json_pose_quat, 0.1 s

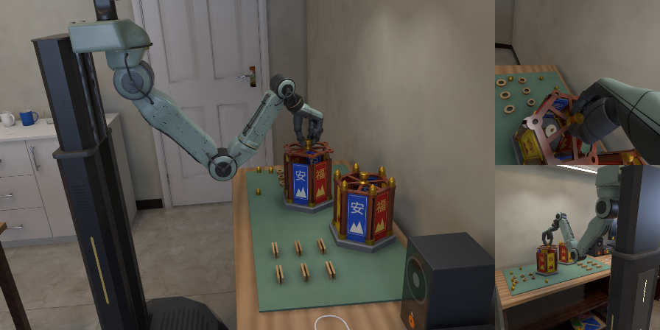R 649 122 264, 0 0 -100, 86 52 -1, 18, tips 19 38 148, 30 74 150, 8 76 149, -14 51 67. Base. Camera 394 -1309 774, 2 93 -38, 100 -5 -7
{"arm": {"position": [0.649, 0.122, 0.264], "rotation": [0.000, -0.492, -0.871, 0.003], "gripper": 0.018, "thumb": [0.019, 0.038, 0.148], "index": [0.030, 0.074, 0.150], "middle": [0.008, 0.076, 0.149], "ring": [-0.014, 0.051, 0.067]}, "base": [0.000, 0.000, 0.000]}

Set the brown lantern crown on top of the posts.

{"arm": {"position": [0.649, 0.129, 0.263], "rotation": [0.002, -0.488, -0.873, -0.001], "gripper": 0.003, "thumb": [0.021, 0.060, 0.141], "index": [0.029, 0.064, 0.146], "middle": [0.008, 0.065, 0.145], "ring": [-0.014, 0.050, 0.068]}, "base": [0.000, 0.000, 0.001]}
